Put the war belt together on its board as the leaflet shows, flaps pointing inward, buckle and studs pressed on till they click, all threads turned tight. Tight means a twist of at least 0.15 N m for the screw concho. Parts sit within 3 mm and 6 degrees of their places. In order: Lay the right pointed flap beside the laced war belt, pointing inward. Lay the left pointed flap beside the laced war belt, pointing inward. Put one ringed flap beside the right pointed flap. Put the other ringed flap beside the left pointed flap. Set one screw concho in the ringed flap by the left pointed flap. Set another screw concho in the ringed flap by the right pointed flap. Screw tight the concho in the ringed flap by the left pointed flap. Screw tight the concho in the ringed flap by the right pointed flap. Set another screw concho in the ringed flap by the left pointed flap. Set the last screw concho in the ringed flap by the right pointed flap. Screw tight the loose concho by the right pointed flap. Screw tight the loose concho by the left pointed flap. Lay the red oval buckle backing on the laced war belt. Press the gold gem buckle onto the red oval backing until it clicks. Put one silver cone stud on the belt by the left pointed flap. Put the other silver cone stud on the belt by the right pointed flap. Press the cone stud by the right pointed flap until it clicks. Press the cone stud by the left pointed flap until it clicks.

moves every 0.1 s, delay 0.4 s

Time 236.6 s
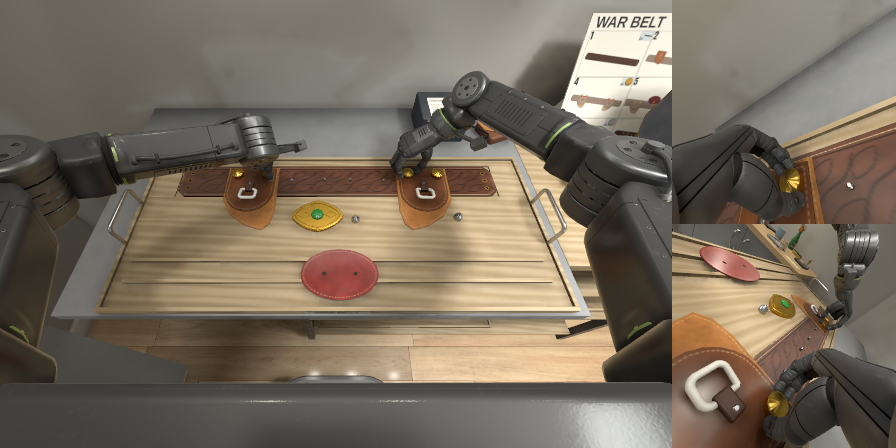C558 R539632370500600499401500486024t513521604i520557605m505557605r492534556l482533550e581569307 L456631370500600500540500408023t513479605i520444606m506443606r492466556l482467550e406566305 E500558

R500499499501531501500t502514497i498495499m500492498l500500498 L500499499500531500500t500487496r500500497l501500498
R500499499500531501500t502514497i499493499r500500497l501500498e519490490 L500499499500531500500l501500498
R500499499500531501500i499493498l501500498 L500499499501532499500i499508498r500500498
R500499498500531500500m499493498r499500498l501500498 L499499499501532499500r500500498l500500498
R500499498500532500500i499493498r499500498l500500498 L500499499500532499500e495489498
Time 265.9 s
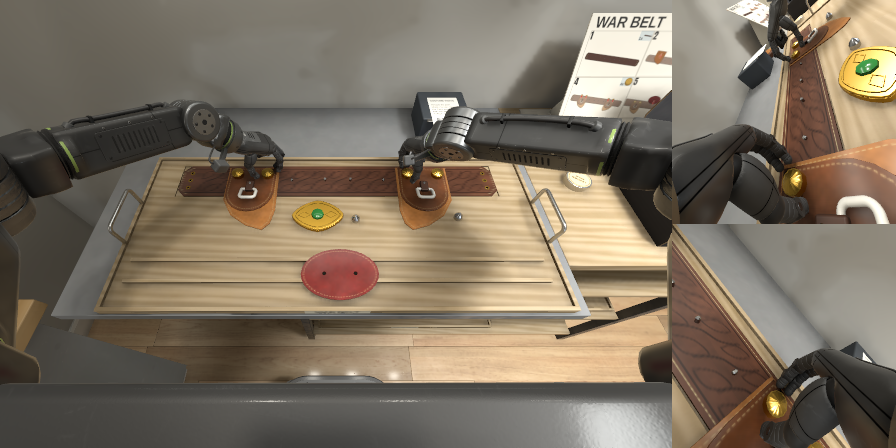C558 R539631370501600495463505593038t513514604i520565605m505565605r492534553l482533548e596556301 L456631371498600504420501440038t514486604i520435606m506436605r491466552l481467547e397561300 E500558

R499498500501453503500 L500498501502453497500l500500501e508514504
R499498499501453504500 L500498501502452498500
R499499498501453504500 L500498501501452498500r500500501
R499499498501454503500t500502500i500497500m500497500 L500499500500454499500t500497500i500503500m500503500l500499501
R499501498502460502500t500505500i500495500m500495500e463509519 L499501500498460499500t500495500i500506500m500505500
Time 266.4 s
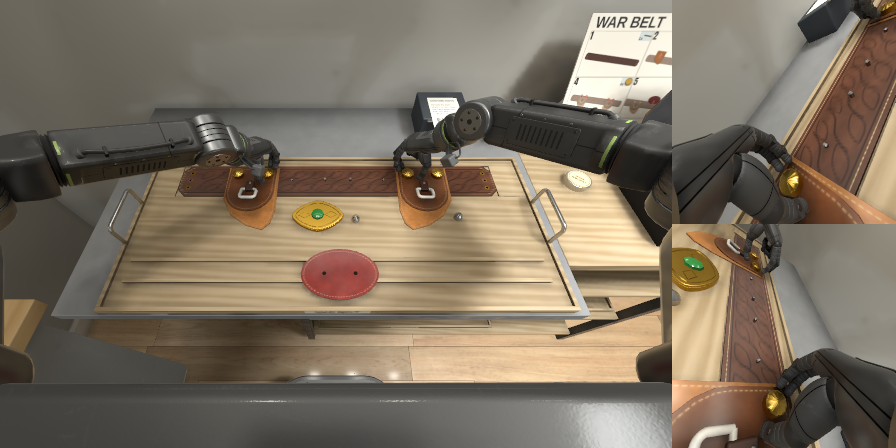C558 R539631370502600495414504552038t513514604i520565605m505565605r492534555l482533550e595562301 L457631370500600503472503404038t513486604i520435606m506436605r492466554l482468549e396561300 E500558

R499502497503468501500i500495500m500495500 L499502500496468500500
R499502498503480500500t500504500i500495500m500495500 L499502499495479500500t500496500i500506500m500505500
Rt500504500i500495500m500495500 L500501498t500496500i500506500m500505500
Ri500495500m500495500 Lt500496500i500506500m500505500
R500499498t500504500i500499500m500501500 Lt499496500i500506500m499500500
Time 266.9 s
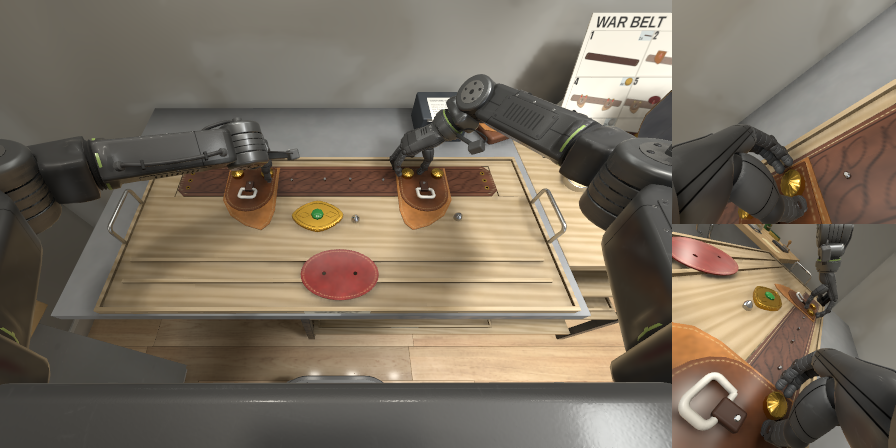C558 R539631370500600498400499494030t513518604i520561605m505560605r492534555l482533550e583568307 L457631370501600502531502405030t513482604i520440606m506440605r492466555l482467550e404566304 E500558

R501499498t500504500 Lt499496500i499501500
Rt500502499i500497499m500497499 Lt500495499i499505499m500504499
R501499498500505500500t500508498i499493498m500493498r500500498l500500499 L500500498500505501500t501489497i498508497m500508498r500500498l501500498
R500499498500514500500t501512496i499490497m500490497l501500498 L500500499500515500500t501488496i499510496m500508497e493495497
R500499498501523500500t501513497i499491498r500500497 L500499499500524500500t501486496i499511497m500508497r500500497
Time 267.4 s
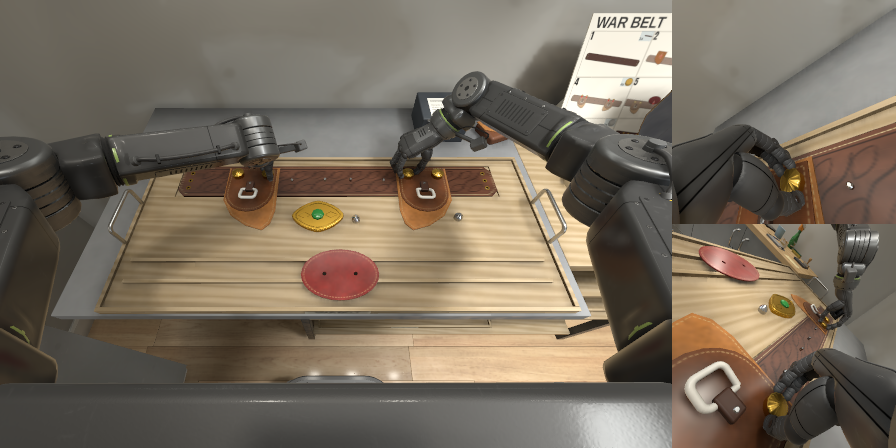C558 R539632370500600499401500485024t513522605i520558606m505559606r492534555l482533550e581568308 L457632370501600499540499408023t513478605i521444606m505442605r492466555l482467550e406567305 E500558

R501499498501529500500t502515496i499491498m500491497l501500498 L500499498501529500500t501484495i499511497m500508497l500500498
R501499499501531500500t502516495i498490498m499490497r500500498l500500498 L500499498501531500500t501482494i498511497m500508497r500500498
R501499499500532501500t502517494i498490497m499490496r500500498l500500498e522490488 L500499498501531500500r500500498l500500498
R501499499500532501500r500500498l500500498 L500499499500531499500m500509497r500500498l501500498
R501499499500532501500r500500498 L500499499500532499500r500500498
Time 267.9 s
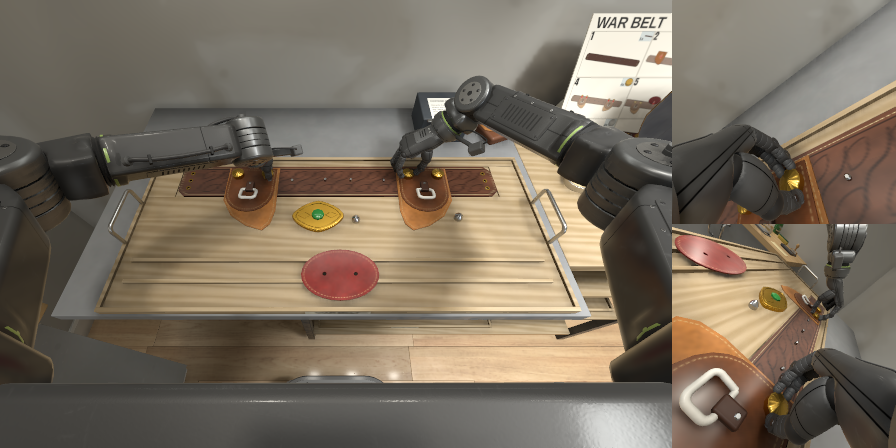C558 R539632370501600500400501506020t512523604i520556605m505557605r492534553l483533548e587568304 L457632370500600499520499402020t513477604i521446606m505444605r492466553l482467548e403565303 E500558

R501499499500532500500 L500499499500532499500r500500498l500499498e492490496
R501499499501532500500t502516495i498489497r500500498l500501498 L500499499500532500500
R501499499501532500500 L500499499500531500500r500499498l500500498
R501499499501532501500 L500499499500531500500
R500499498500531501500 L500499499501531499500l500499499
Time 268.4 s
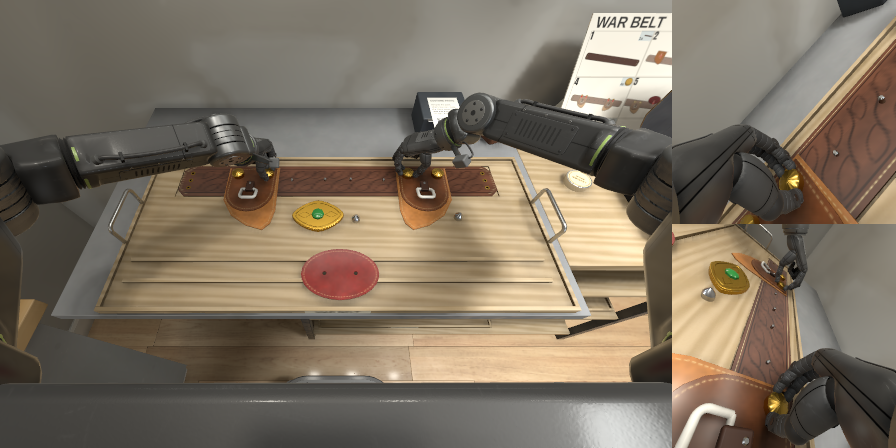C558 R539632370501600499413501548020t513524604i520556605m504556605r492533550l482533546e595563301 L457632370500600499476499403020t513477604i520446606m506444605r492466550l482467545e397563300 E500558

R500499498500531501500m500492497r500501499l500501499 L500499499501531499500
R500499498500531501500 L500499499501531499500t502482495r500499499
R500499499501532500500t504514496m500493498 L500499499501532500500
R500499499501532500500t505516495m500492497r500501499e495507503 L501499499501532500500
R500499499501532500500t506516495 L501499499500532499500
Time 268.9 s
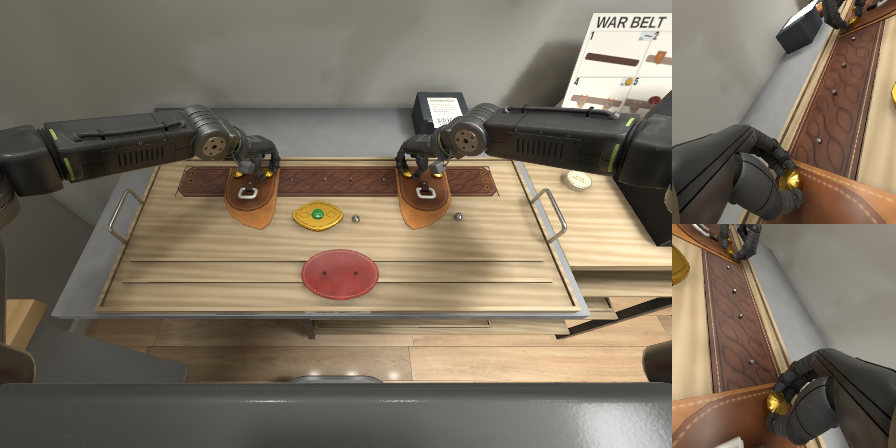C558 R539632370501600499442501581019t511524604i520556605m505555605r492534548l482534544e597555300 L457632370500600499436499423020t513477604i520446606m506444605r492465548l482465543e397560300 E500558

R500499499501532500500r500501500 L501499499500532499500
R501499499501532500500t507516495r499501500 L501499499500532499500
R501499499501532500500e487506509 L501499499501532499500
R500499499500532500500 L501499498501532500500
R500499499500532500500 L501499498501532500500
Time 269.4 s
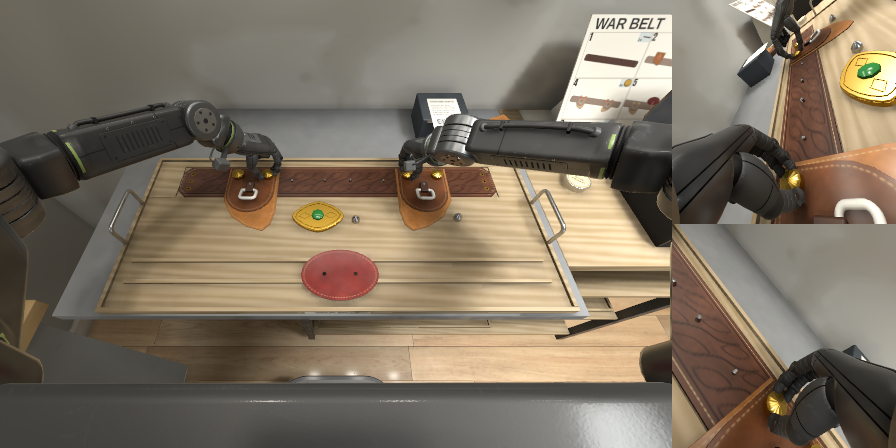C558 R539632370501600499483501598019t510524603i520556605m505555605r492535547l482535543e596558301 L457632370500600499409500458020t515477605i520446606m506445605r492465547l482465543e400566301 E500558

R500499499500532500500t509516495i498489496 L501499498500532500500t498481493m499507497r499499499
R500500499500527500500 L501499498500526500500
Rt512517495 L501499498500517500500
R500502498500508500500t504512497i498493498m500493498 Le513497507
Lt496482494i499510497
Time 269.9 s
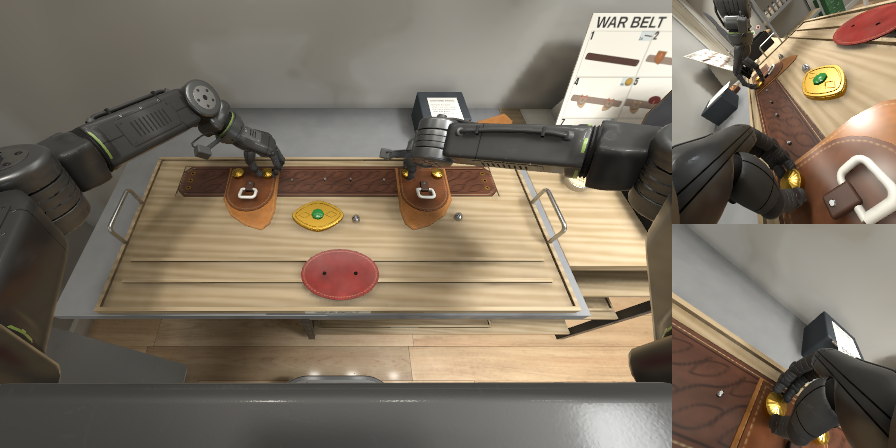C558 R539631370500600499527501596018t508524603i521555605m505555605r491536547l482535543e590560304 L457632370500600500400500501020t516477605i520446606m505446605r492464547l482465543e409570306 E500558

Rt504514496i499493499m500492498
hold
hold
R500503498500499500500m500492496 L501498499500499500500t496486496i499507498m501504498
R500503498499496500500t504508498i499498499m500496498r500500501l500500501 L501498499501497500500t499495499i500503499m500502499
